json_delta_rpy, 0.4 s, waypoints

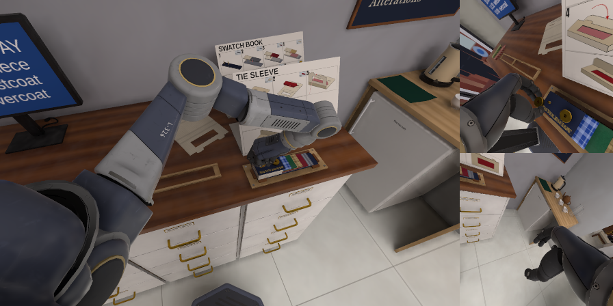R 251 -453 239, 0 0 -100, 99 -17 0, 63, tips 15 8 124, 24 85 125, 6 86 125, -10 40 66, -21 39 60. L 507 67 90, 0 0 -100, 18 -98 0, 19, tips 15 -30 124, 24 -63 125, 6 -63 125, -10 -43 56, -22 -42 51. Base. Head 21 50. Camera 106 26 602, 60 23 -77, 36 -93 0

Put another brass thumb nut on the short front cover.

{"right": {"rotation": {"roll": -0.1, "pitch": 0.0, "yaw": 0.0}, "thumb": {"thumb_x": -0.1, "thumb_y": -0.5, "thumb_z": 0.0}, "index": {"index_x": 0.0, "index_y": 0.5, "index_z": 0.0}, "middle": {"middle_x": 0.4, "middle_y": 0.0, "middle_z": 0.0}, "ring": {"ring_x": -0.1, "ring_y": -0.1, "ring_z": 0.0}, "little": {"little_x": 0.3, "little_y": 0.0, "little_z": 0.1}}, "left": {"position": {"x": 0.0, "y": 0.1, "z": 0.0}, "grip": 0.04, "thumb": {"thumb_x": 1.1, "thumb_y": -9.6, "thumb_z": -2.2}, "index": {"index_x": -1.0, "index_y": 5.9, "index_z": -1.8}, "middle": {"middle_x": 0.0, "middle_y": 3.2, "middle_z": -1.2}, "ring": {"ring_x": -0.1, "ring_y": -0.2, "ring_z": -0.4}, "little": {"little_x": 0.6, "little_y": 0.8, "little_z": 0.3}}, "head": {"pan": 0.1, "tilt": -0.1}}
